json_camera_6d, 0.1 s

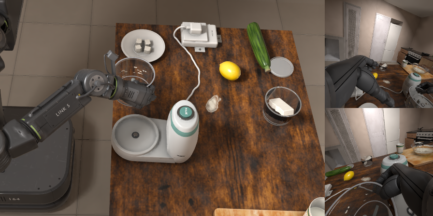R -34 -56 1334, 34 -16 93, 85 48 -23, 0, tips 13 32 103, 17 42 105, 2 41 104, -11 38 102, -23 40 92. L -74 -394 1363, 10 99 2, -99 10 0, 81, tips 13 10 103, 18 -89 104, 3 -89 105, -11 -90 102, -24 -88 86. Camera 1232, 9 -56 -82
{"right": {"position": [-0.034, -0.056, 1.334], "rotation": [0.409, -0.863, -0.297, 0.847, 0.480, -0.228], "gripper": 0.000, "thumb": [0.013, 0.032, 0.103], "index": [0.017, 0.042, 0.105], "middle": [0.002, 0.041, 0.104], "ring": [-0.011, 0.038, 0.102], "little": [-0.023, 0.040, 0.092]}, "left": {"position": [-0.074, -0.394, 1.363], "rotation": [0.001, 0.025, -1.000, -0.995, 0.102, 0.001], "gripper": 0.081, "thumb": [0.013, 0.010, 0.103], "index": [0.018, -0.089, 0.104], "middle": [0.003, -0.089, 0.105], "ring": [-0.011, -0.090, 0.102], "little": [-0.024, -0.088, 0.086]}}

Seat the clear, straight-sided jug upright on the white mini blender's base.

{"right": {"position": [-0.041, -0.021, 1.296], "rotation": [0.502, -0.800, -0.329, 0.740, 0.594, -0.317], "gripper": 0.000, "thumb": [0.016, 0.056, 0.091], "index": [0.016, 0.026, 0.097], "middle": [0.004, 0.033, 0.100], "ring": [-0.010, 0.035, 0.100], "little": [-0.023, 0.040, 0.092]}, "left": {"position": [-0.074, -0.394, 1.363], "rotation": [0.001, 0.025, -1.000, -0.995, 0.103, 0.002], "gripper": 0.081, "thumb": [0.013, 0.010, 0.103], "index": [0.018, -0.089, 0.104], "middle": [0.003, -0.089, 0.105], "ring": [-0.011, -0.090, 0.102], "little": [-0.024, -0.088, 0.086]}}
